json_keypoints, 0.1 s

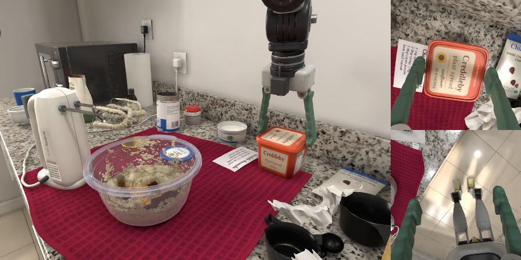R 430 46 332, 0 0 -100, 0 -100 0, 124. L 713 578 98, 14 17 -98, 79 -62 1, 104. Camera 541 8 327, -7 93 -37, 100 7 -1
{"right": {"points": [429.9, 45.3, 452.2, 430.5, 117.5, 332.3, 430.1, -26.5, 332.0]}, "left": {"points": [696.5, 558.4, 215.5, 761.8, 540.1, 98.6, 663.9, 616.6, 98.0]}}

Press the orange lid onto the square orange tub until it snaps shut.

{"right": {"points": [429.9, 45.6, 452.2, 430.4, 117.8, 332.4, 430.1, -26.2, 332.1]}, "left": {"points": [697.1, 559.1, 206.5, 758.3, 544.1, 89.4, 668.1, 614.5, 89.1]}}
